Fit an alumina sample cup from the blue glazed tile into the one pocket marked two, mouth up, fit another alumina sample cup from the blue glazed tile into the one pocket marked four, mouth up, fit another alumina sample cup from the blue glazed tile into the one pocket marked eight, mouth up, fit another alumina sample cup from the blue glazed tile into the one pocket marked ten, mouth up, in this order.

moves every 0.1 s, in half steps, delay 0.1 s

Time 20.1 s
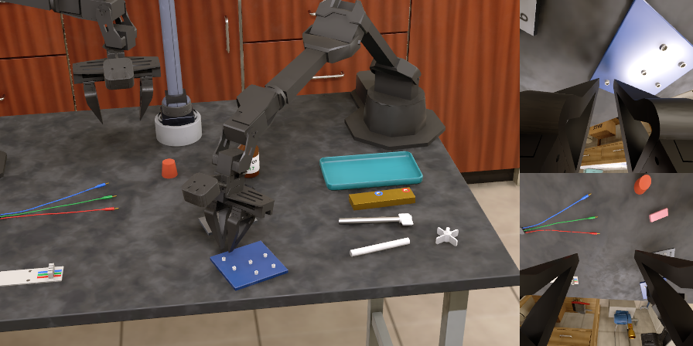C531 R432674600497600501599502517066 L478714554485597480577499437017

L495476485494500504500
L497476486
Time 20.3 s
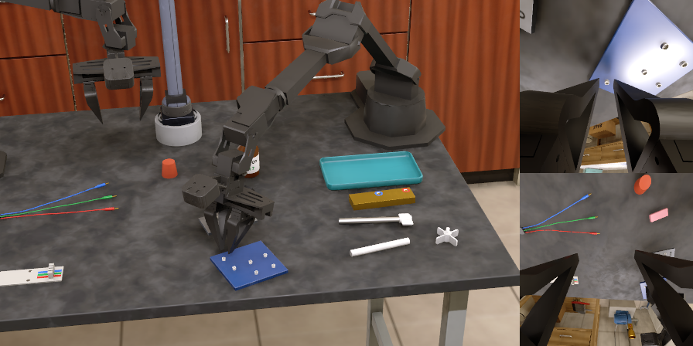C531 R432674600497600501599502517066 L478714553485597480577499437017

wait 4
L492480486
L489486485
L487488484
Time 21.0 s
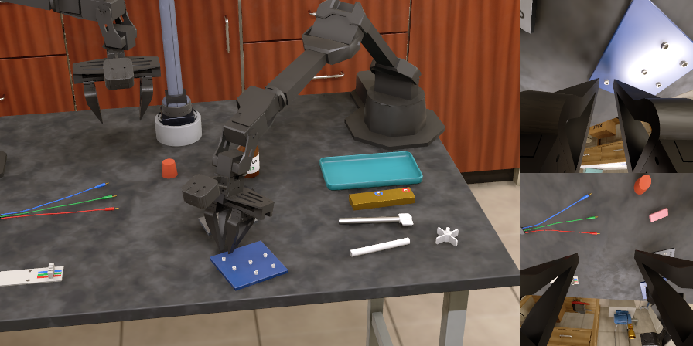C531 R432674600497600501599502517066 L478714553485597480577499437017

L487488484
L487486484
